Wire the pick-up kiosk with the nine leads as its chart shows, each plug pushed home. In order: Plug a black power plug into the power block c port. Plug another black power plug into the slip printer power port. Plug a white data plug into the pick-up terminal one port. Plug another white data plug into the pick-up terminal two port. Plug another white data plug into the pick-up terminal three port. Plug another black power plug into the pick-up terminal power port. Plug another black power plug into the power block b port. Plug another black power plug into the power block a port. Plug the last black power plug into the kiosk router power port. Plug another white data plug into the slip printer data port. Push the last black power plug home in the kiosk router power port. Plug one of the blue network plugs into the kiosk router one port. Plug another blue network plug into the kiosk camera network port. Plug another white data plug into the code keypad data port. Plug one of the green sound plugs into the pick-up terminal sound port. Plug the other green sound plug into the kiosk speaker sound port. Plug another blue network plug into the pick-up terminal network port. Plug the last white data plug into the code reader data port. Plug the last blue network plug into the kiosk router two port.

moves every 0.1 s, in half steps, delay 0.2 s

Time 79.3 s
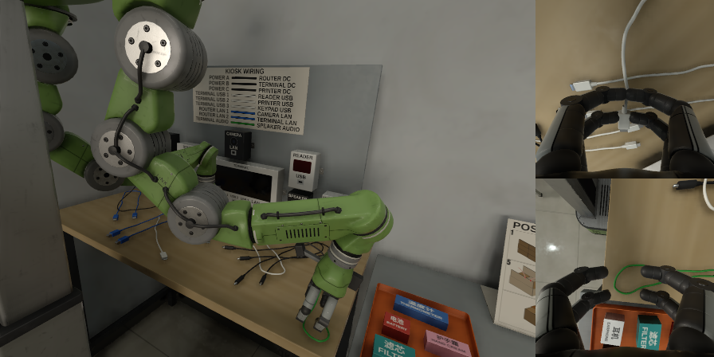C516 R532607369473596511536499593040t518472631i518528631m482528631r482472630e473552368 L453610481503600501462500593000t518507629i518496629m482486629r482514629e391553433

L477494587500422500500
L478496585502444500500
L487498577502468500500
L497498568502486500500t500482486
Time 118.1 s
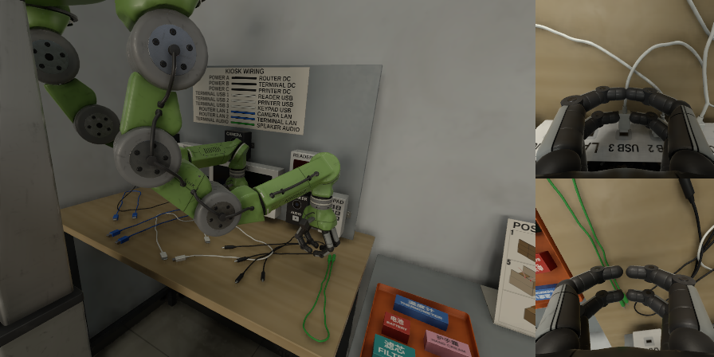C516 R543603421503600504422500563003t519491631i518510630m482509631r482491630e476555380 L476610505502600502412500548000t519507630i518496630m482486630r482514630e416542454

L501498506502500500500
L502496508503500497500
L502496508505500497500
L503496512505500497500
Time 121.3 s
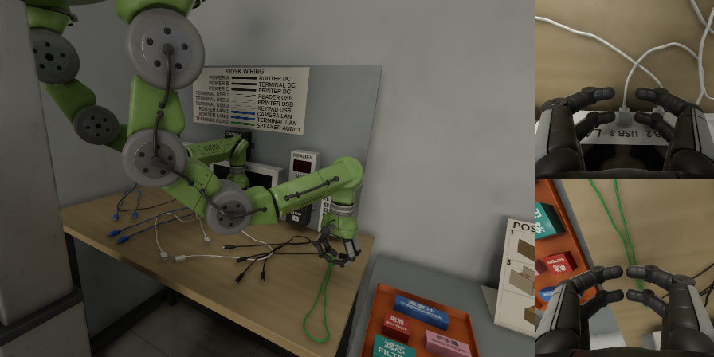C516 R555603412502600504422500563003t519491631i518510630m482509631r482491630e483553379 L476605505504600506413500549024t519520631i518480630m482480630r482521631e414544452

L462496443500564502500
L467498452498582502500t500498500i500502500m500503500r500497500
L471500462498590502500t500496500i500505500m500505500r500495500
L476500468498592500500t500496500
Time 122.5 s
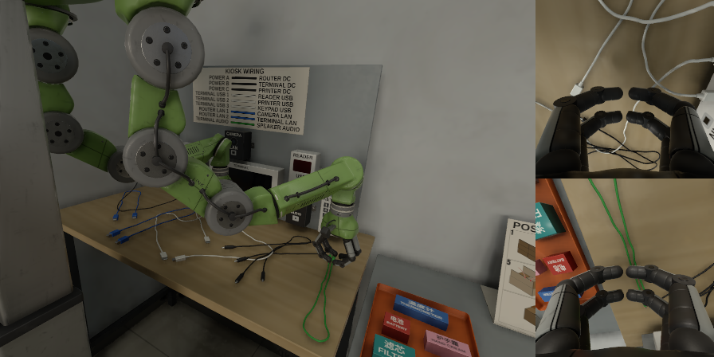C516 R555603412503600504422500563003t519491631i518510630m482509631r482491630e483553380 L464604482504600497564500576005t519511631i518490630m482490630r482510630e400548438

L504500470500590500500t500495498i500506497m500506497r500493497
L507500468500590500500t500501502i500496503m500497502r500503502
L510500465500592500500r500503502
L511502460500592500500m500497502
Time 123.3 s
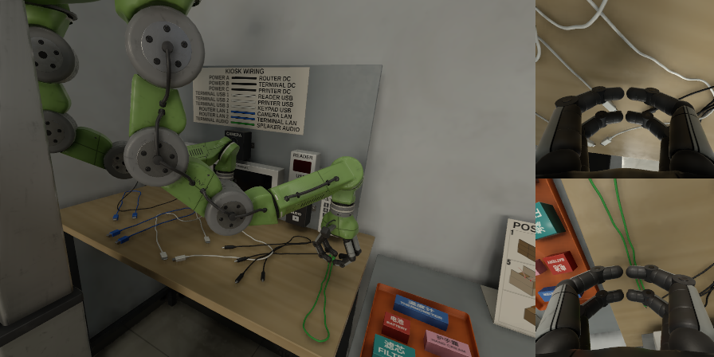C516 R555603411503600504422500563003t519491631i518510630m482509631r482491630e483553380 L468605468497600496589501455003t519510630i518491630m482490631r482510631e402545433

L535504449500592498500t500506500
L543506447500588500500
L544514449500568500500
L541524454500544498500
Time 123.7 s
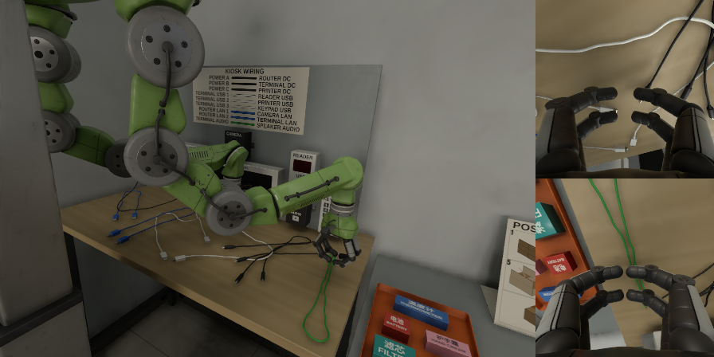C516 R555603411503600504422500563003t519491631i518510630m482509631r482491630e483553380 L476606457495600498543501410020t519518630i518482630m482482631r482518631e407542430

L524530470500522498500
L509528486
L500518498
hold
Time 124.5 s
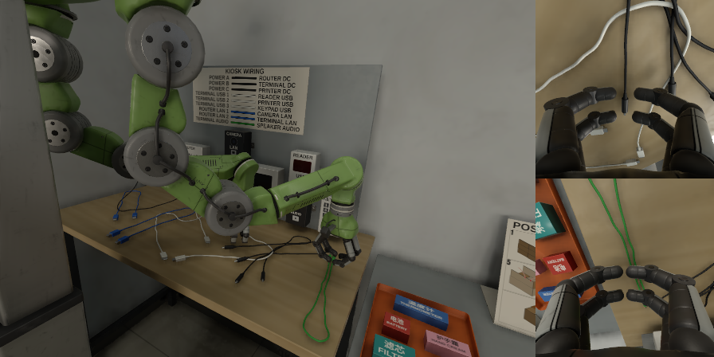C516 R555603412503600504422500563003t519491631i518510630m482509631r482491630e483553380 L482613451495600499523500403021t519518630i518482630m482481631r482518631e412543429

L496532499
L496532499
L496530499
L498522500
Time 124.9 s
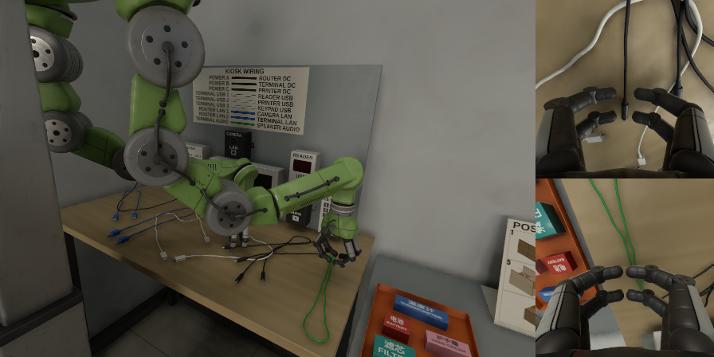C516 R555603411503600504422500563003t519491631i518510630m482509631r482491630e483553380 L482619450495600499523500403021t519518630i518482630m482481631r482518631e412545429

L498512498
L498504498500498500500
L496502499
Lt500497501i500502501m500503500r500497500
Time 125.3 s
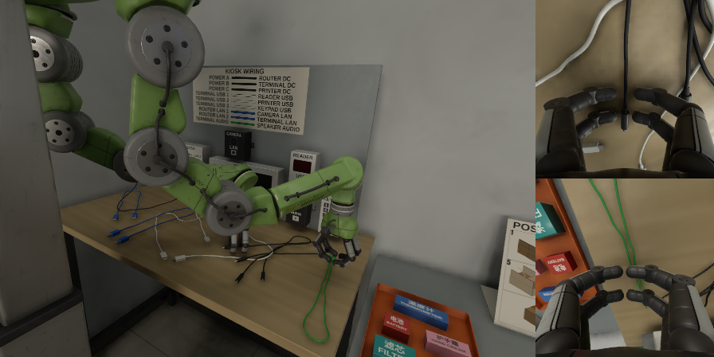C516 R555603411503600504422500563003t519491631i518510630m482509631r482491630e483553380 L482622450495600499523500403020t519518630i518482630m482481631r482518631e413545429

Lt500494501i500504501m500505500r500495500
Lt500495501
Li500504501m500505500r500495500
Lt500498501i500504501m500505500r500495500
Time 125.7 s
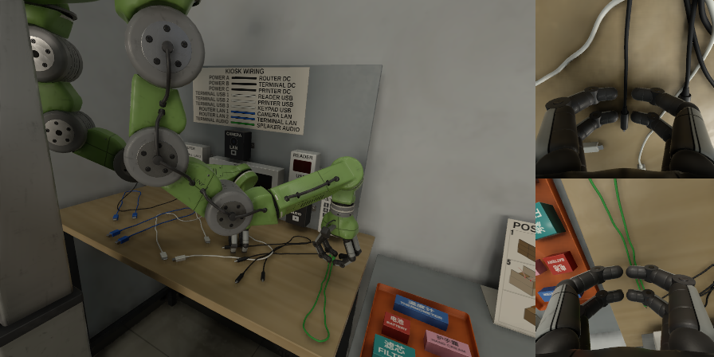C516 R555603411503600504422500563003t519491631i518510630m482509631r482491630e483553380 L482622450495600499524500403012t519513630i518485630m482485631r482515631e413545429

Lt500498500i500505500m500505500r500495500
Lt500497500i500505500m500500499r500500499
Lt500497500i500505500m500500499r500500499
Lt500497500i500505500
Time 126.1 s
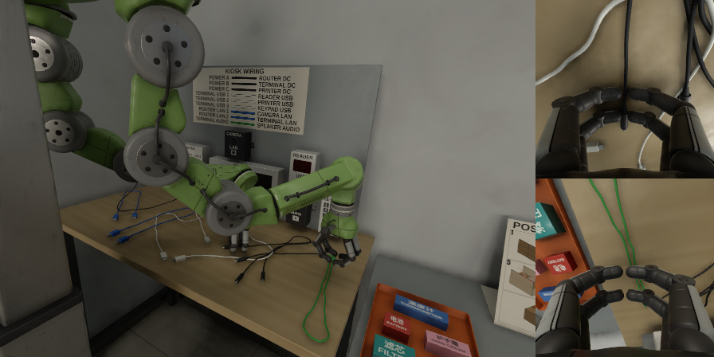C516 R555603411503600504422500563003t519491631i518510630m482509631r482491630e483553380 L482622450495600499524500403005t519511630i518490630m482488631r482512631e413545429

Lt500497501i500504501
Lt500496500i500505500
Lt500496500i500505500
Lt500496500i500503500
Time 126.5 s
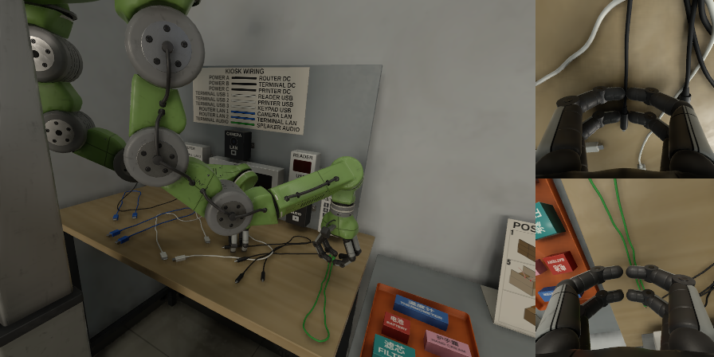C516 R555603411503600504422500563003t519491631i518510630m482509631r482491630e483553380 L482622451495600499524500403000t519508631i518492631m482487631r482513631e413545429

Lt500493495i500512492m500512494r500488494
Lt500485488i500524481m500523484r500477484
Lt500479482i500531471m500530475r500470475
Li500530473r500471476
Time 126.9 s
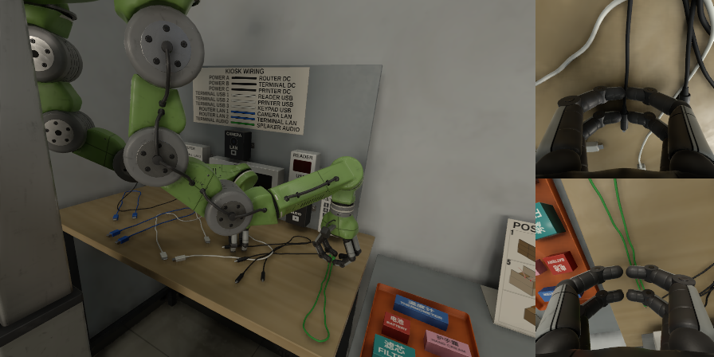C516 R555603411503600504422500563003t519491631i518510630m482509631r482491630e483553380 L482622450495600499524500403000t519507630i518493630m482489630r482510630e413545429

Lt500481484i500529474
Li500528476m500529477
hold
hold
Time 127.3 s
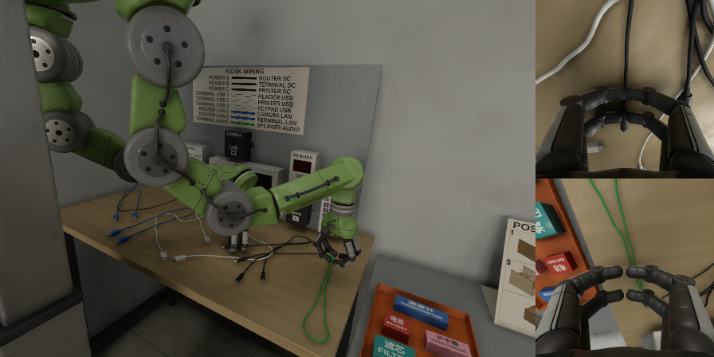C516 R555603411503600504422500563003t519491631i518510630m482509631r482491630e483553380 L482622450495600499524500403000t519505629i518495629m482490629r482510629e413545429

Lt499482486
hold
hold
Li500528476
L498490498
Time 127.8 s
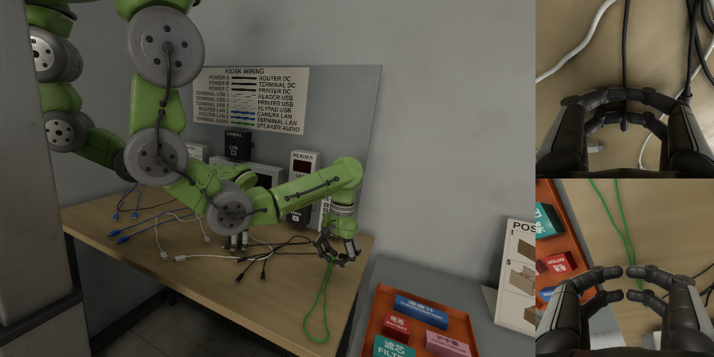C516 R555603411503600504422500563003t519491631i518510630m482509631r482491630e483553380 L482622450495600499524500403000t518505629i518496629m482490629r482510629e413545429

L498478498
L498464500t500482485
L498456498
L498456498
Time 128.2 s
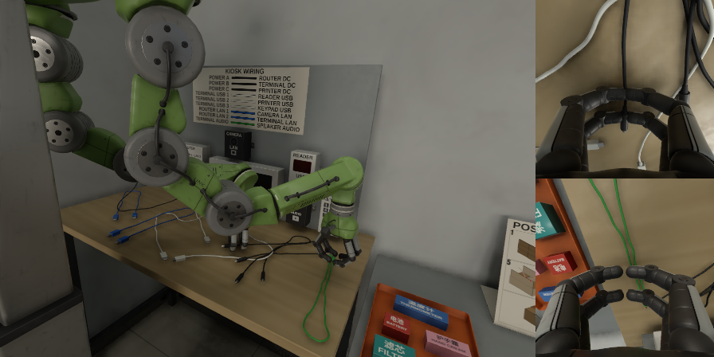C516 R555603411503600504422500563003t519491631i518510630m482509631r482491630e483553380 L482619450495600499524500403000t518505629i518496629m482490629r482510629e412544429

L498464498
L496480501
L498492500
hold
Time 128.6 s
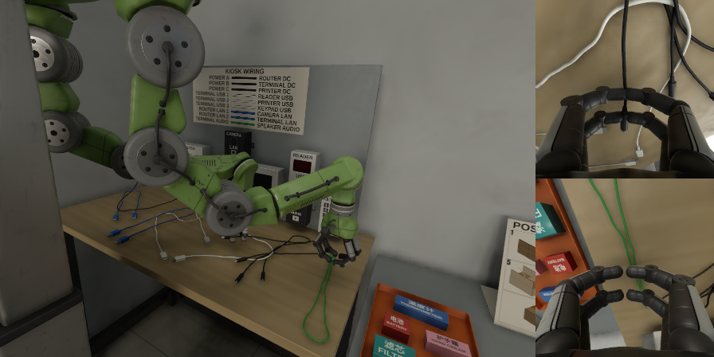C516 R555603411503600504422500563003t519491631i518510630m482509631r482491630e483553380 L482611450495600499524500403000t519505629i518496629m482490629r482510629e411543429

hold
L498498498
L496496501
L492488508500490500500
L484478520500476498500
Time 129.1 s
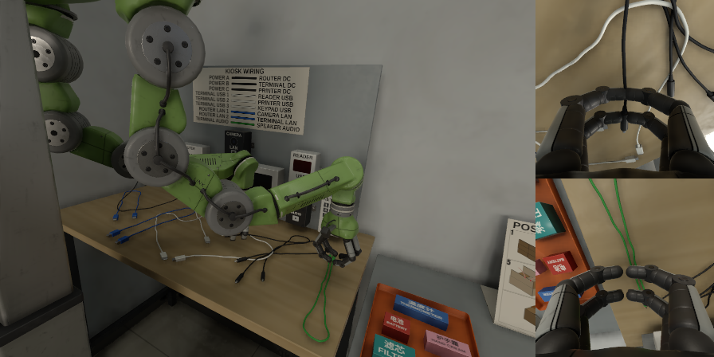C516 R555603411503600504422500563003t519491631i518510630m482509631r482491630e483553380 L482611450495600499524500403000t519505629i518496629m482490629r482510629e411542429

L474464539500452498500
L463452556500430500500
L457452561500416500500
L455460562500410500500
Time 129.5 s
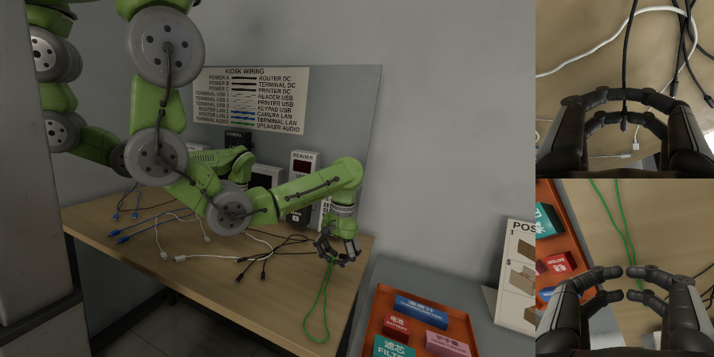C516 R555603411502600504422500563003t519491631i518510630m482509631r482491630e483553380 L478604458496600497553500415000t519505629i518496629m482490629r482510629e408542431

L454470558500408502500
L453476556500408502500
L453482554502410502500
L454486550502410500500
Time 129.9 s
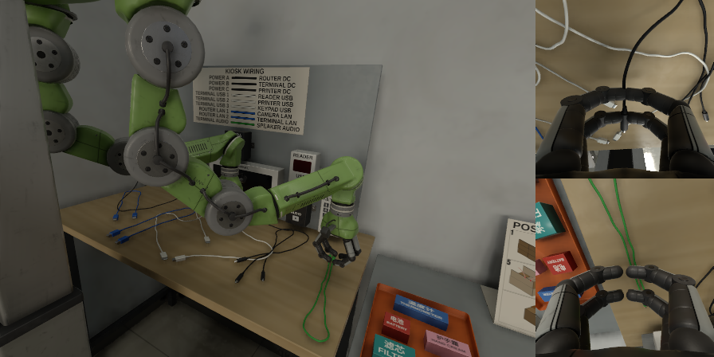C516 R555603411502600504422500563003t519491631i518510630m482509631r482491630e483553380 L468597471499600495594500466000t519505629i518496629m482490629r482510629e403543435

L453492546500410500500
L454494543500410502500
L454498541500410502500
L457498538500410502500
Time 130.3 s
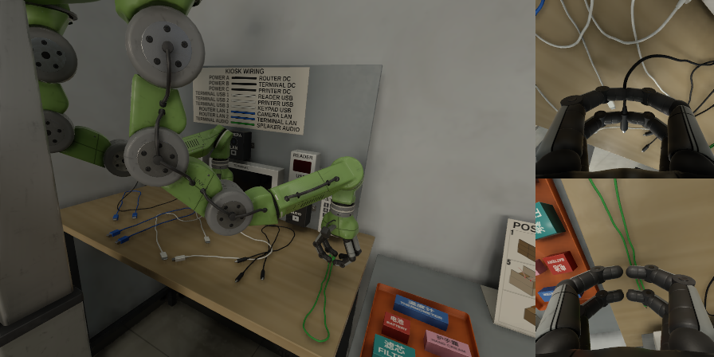C516 R555603411503600504422500563003t519491631i518510630m482509631r482491630e483553380 L459595481502600496595500532000t519505629i518496629m482490629r482510629e398545437

L457500536500408502500
L459498536502408502500
L460500534502410500500
L462500533500410500500
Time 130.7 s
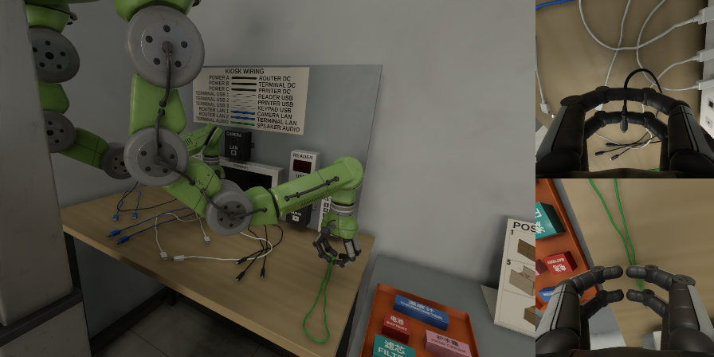C516 R555603411503600504422500563003t519491631i518510630m482509631r482491630e483553380 L452595488503600498562500579000t519505629i518496629m482490629r482510629e394548438

L464502533500410500500
L467506534500408502500
L467510536500408502500
L468514540500410502500
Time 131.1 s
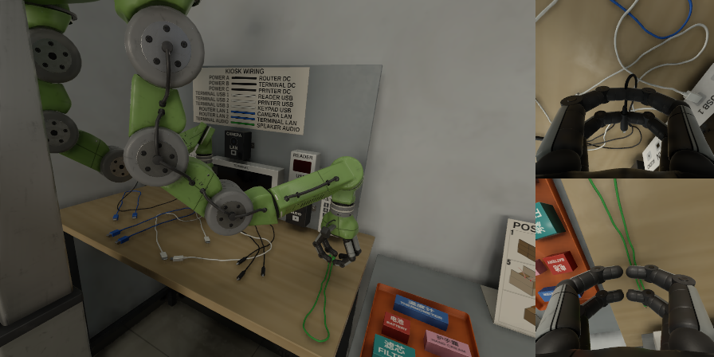C516 R555603411503600504422500563003t519491631i518510630m482509631r482491630e483553380 L445596495504600500500500600000t519505629i518496629m482490629r482510629e392551440

L469522544500410500500
L471532546500412500500
L475542551500420500500
L482546555502432500500
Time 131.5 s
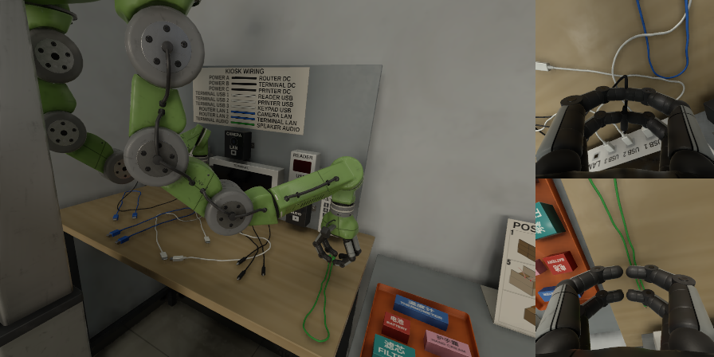C516 R555603411503600504422500563003t519491631i518510630m482509631r482491630e483553379 L438600504502600501438500579000t519505629i518496629m482490629r482510629e392553444

L495538561502460500500
L508524560502486500500
L513510548
L514502534
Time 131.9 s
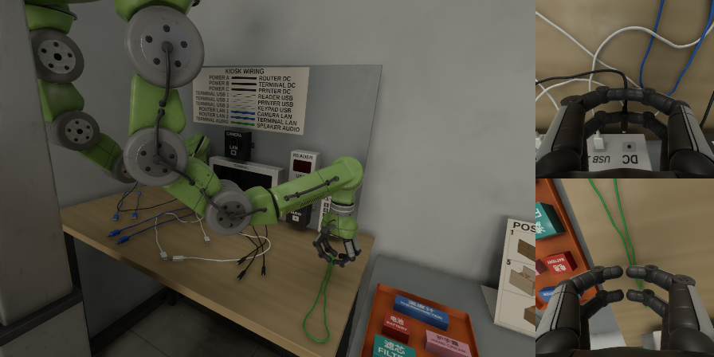C516 R555603412503600504422500563003t519491631i518510630m482509631r482491630e483553379 L436609517501600501413500549000t519505629i518496629m482490629r482510629e395552452

L510498516
hold
R498498498
hold
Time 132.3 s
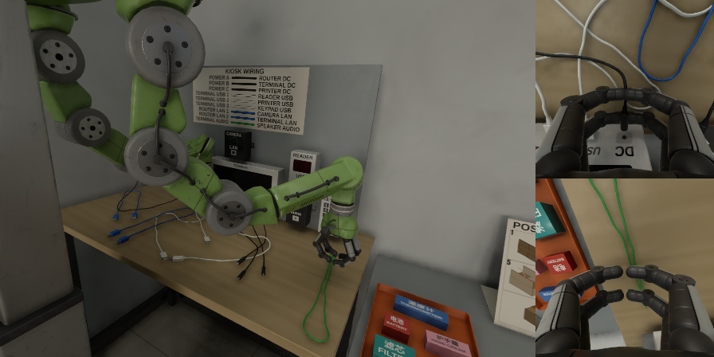C516 R555603412503600504422500563003t519491631i518510630m482509631r482491630e483553379 L439610523501600502413500549000t519505629i518496629m482490629r482510629e397550456

hold
hold
hold
hold
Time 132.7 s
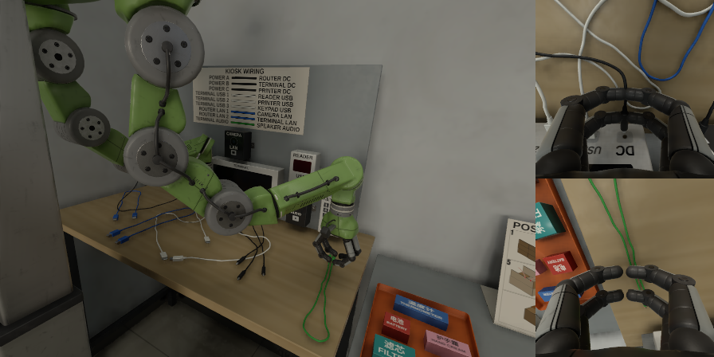C516 R555603412503600504422500563003t519491631i518510630m482509631r482491630e483553379 L439610523501600502413500549000t519505629i518496629m482490629r482510629e397550456

hold
hold
hold
hold
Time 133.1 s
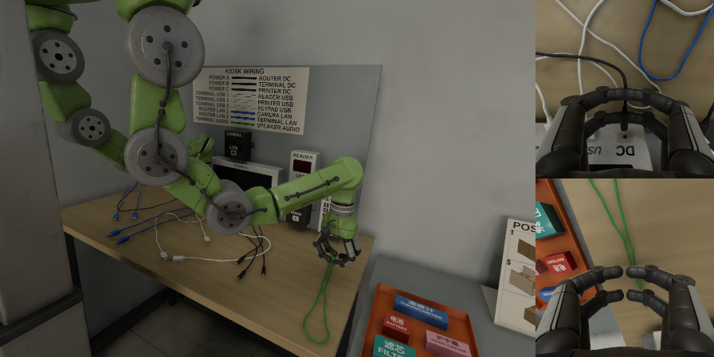C516 R555603412503600504422500563003t519491631i518510630m482509631r482491630e483553379 L439610523501600502413500549000t519505629i518496629m482490629r482510629e397550456

hold
L498498500
L499498504
L500500508
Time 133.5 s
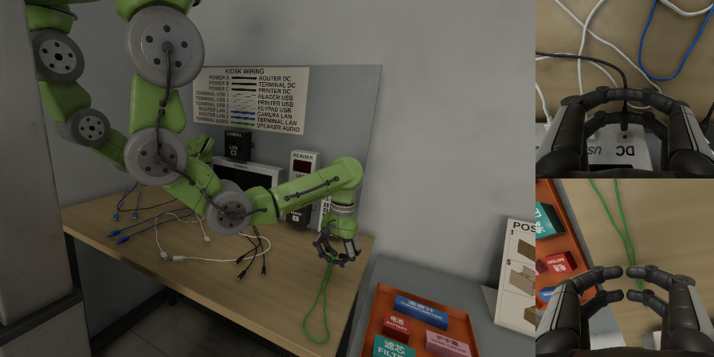C516 R555603412503600504422500563003t519491631i518510630m482509631r482491630e483553379 L439610523501600502413500549000t519505629i518496629m482490629r482510629e397550456

L500500508
L501498506
L501498506
L501498506
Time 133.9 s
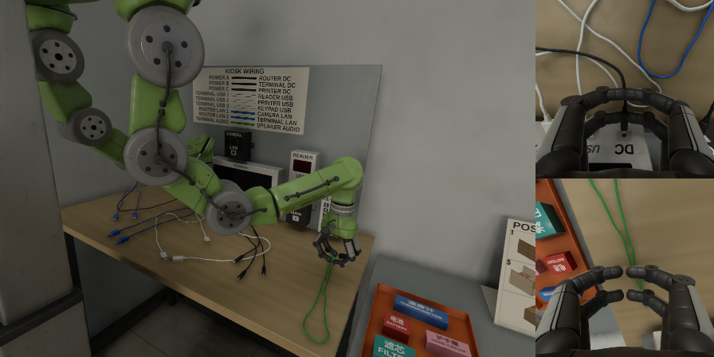C516 R555603412503600504422500563003t519491631i518510630m482509631r482491630e483553379 L439610524501600502413500549000t519505629i518496629m482490629r482510629e398549458

L502498508
L504498507502500498500
L504498507503500497500
L504496509
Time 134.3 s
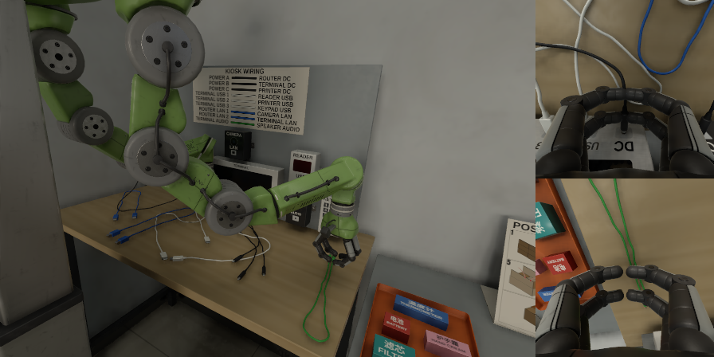C516 R555603412503600504422500563003t519491631i518510630m482509631r482491630e483553380 L440610526501600502413500549000t519505629i518496629m482490629r482510629e398548459

L505496513504500499500
L506494515
L508492517
L508492519
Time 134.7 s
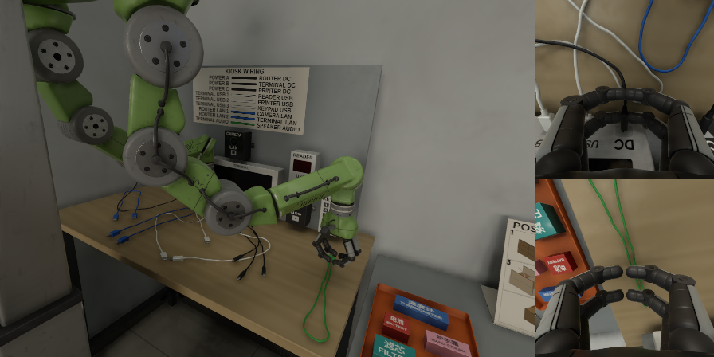C516 R555603411503600504422500563003t519491631i518510630m482509631r482491630e483553380 L441610527502600504412500548000t519505629i518496629m482490629r482510629e399548459

hold
hold
hold
hold
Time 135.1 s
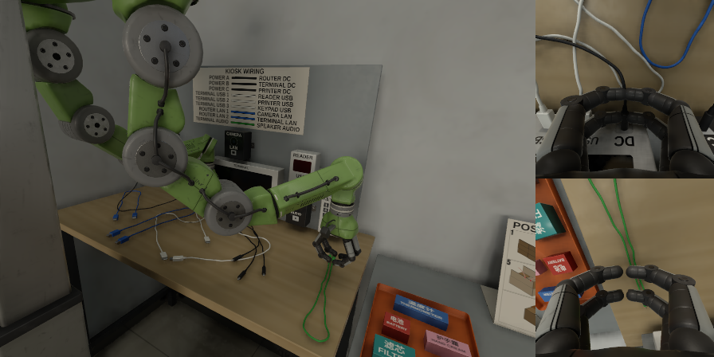C516 R555603411503600504422500563003t519491631i518510630m482509631r482491630e483553380 L441610528502600504412500548000t519505629i518496629m482490629r482510629e399547460

hold
hold
hold
R504500491 L501496506t500483487i500526478m500527479r500473479
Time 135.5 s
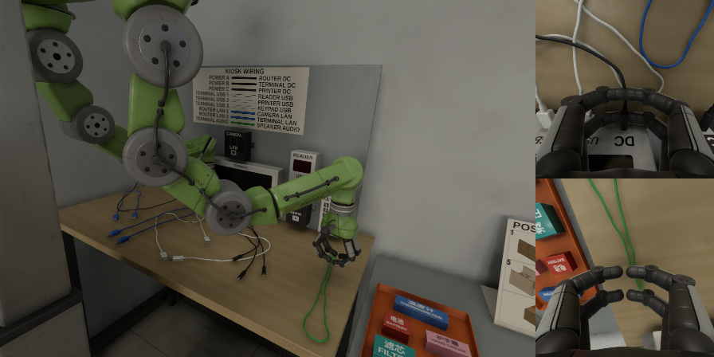C516 R555603411503600504422500563003t519491631i518510630m482509631r482491630e483553380 L441610528502600504412500548000t519505629i518496629m482490629r482510629e399547460

R511500477 L498498502t500493493i500513489m500516489r500483489
R525500455 L498498500500500500500t500506500i500495499m500500498r500499498
R535498437 Lt500512502i500487501m500493501r500507501
R544498416 Lt500512502i500485502m500492501r500508501
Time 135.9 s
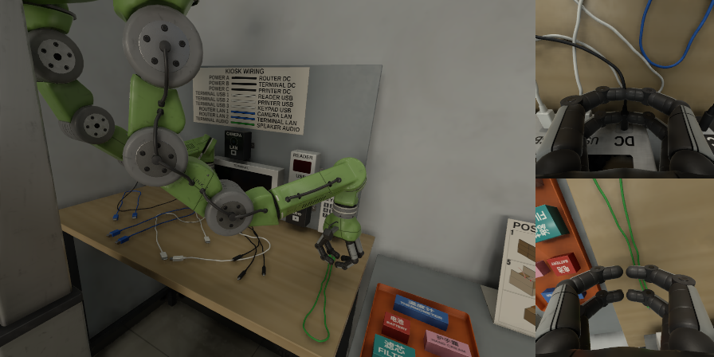C516 R557603407502600504422500563003t519491631i518510630m482509631r482491630e484553378 L441610528502600504412500548000t519507629i518495628m482489629r482511629e399548460

R550498404 Lt500509502i500487502m500492502r500508502
R547498409 Lt500503500i500495501m500496501r500504501
R540498423 L497496497i500500501m500499501r500500501
R528498444 L497488495t500499500i500502500r500499500
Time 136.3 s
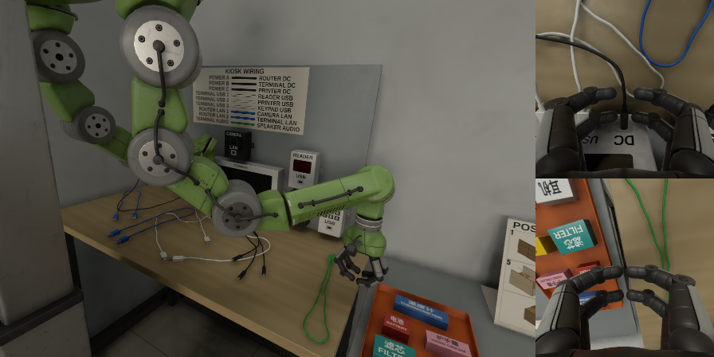C516 R567603389502600504422499562003t519491631i518510630m482509631r482491630e491551374 L441610528502600504412500548023t519519631i518480630m482482630r482519631e399548460

R515496466 L494478491t500499500i500502500
R505496485 L487474480
L481474470500502500500t500501500i500499500r500501500
L476476448498510500500t500501500i500499500
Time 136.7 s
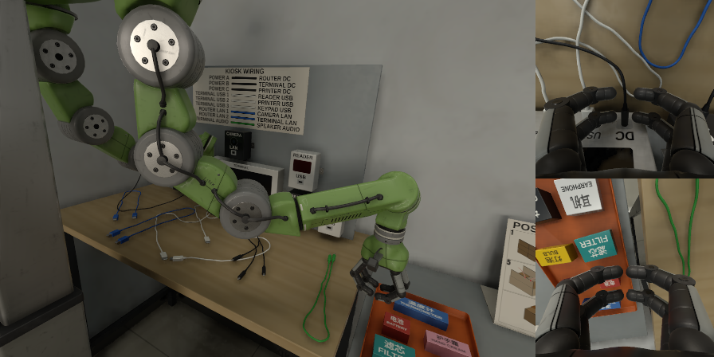C516 R572603380502600504422499562003t519491631i518510630m482509631r482491630e494550372 L440606526502600504412500548020t519518630i518482631m482482631r482518631e398548458

L476472432496524501500t500498500i500503500m500503500r500497500
L492460420495548503500t500495500i500505500m500505500r500495500
L514446419495570505500t500495500i500505500m500505500r500495500
L530448423494584508500t500496500i500505500m500505500r500495500
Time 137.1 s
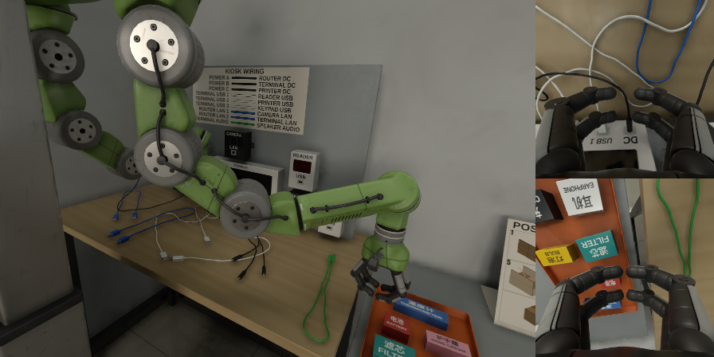C516 R572603380502600504422500563003t519491631i518510630m482509631r482491630e494550372 L437600513502600503423500564017t519516631i518484631m482484631r482516631e393552448

L535458428494590510500t500497500i500505500m500505500r500495500
L538470432494592512500t500497500
L538480434496594511500t500499500i500501500m500501500r500499500
L539488438498592511500t500497498i500506497m500507497r500493497
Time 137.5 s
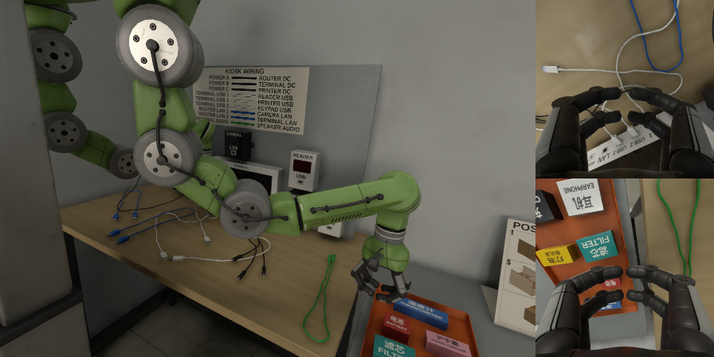C516 R572603380502600504422500563003t519491631i518510630m482509631r482491630e494550372 L444591498497600500475499597007t519512631i518489631m482490631r482511631e395548443

L539492438500592510500t500499500i500501500m500501500r500499500
L542494439500592510500t500498499i500505498m500505498r500495498
L542498441502590510500t500500501i500498501m500498501r500502501
L545498438504590507500
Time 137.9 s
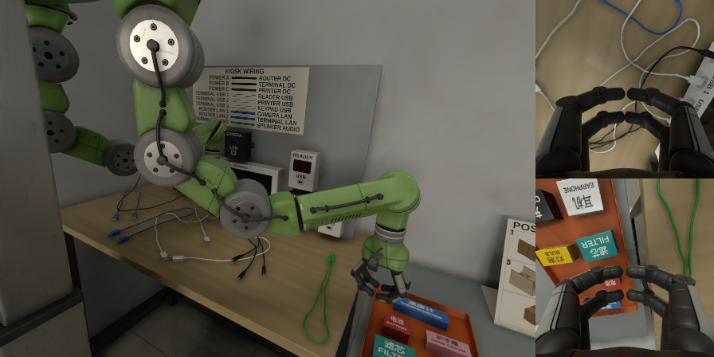C516 R572603380503600504422500563003t519491631i518510630m482509631r482491630e494550372 L453589485490599505542499591002t519510630i518492630m482493630r482508630e398544437

L547498438505590505500t500500501
L546498434507592505500
L550498431509592502500m500499500
L551502427508590500500
